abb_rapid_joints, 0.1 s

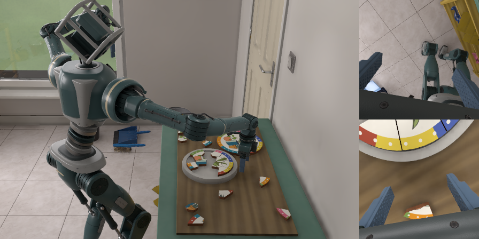R joints 70 78 -83 76 -91 76 -116, 418 -560 76, 0 0 -100, 92 40 0, 83. L joints 143 67 -106 114 -57 110 -129, 329 301 399, 0 -1 -100, 0 -100 1, 110. Torso joints 387. Base. Camera -791 -1342 1033, 63 62 -47, 70 -71 1
T_ROB_R: MoveAbsJ [69.8,78.3,-83.4,76.2,-90.9,76.4,-115.9], vmax, fine, tool0;
T_ROB_R: g_MoveTo 83.4;
T_ROB_L: MoveAbsJ [142.7,66.6,-106.4,114.1,-57.1,110.2,-129.4], vmax, fine, tool0;
T_ROB_L: g_MoveTo 110.0;
Set_torso [386.9];
Set_base [0.0,0.0,0.0];

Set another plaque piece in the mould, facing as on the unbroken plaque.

T_ROB_R: MoveAbsJ [69.7,74.7,-82.2,61.0,-89.4,77.2,-131.3], vmax, fine, tool0;
Set_base [-0.2,-0.1,0.0];
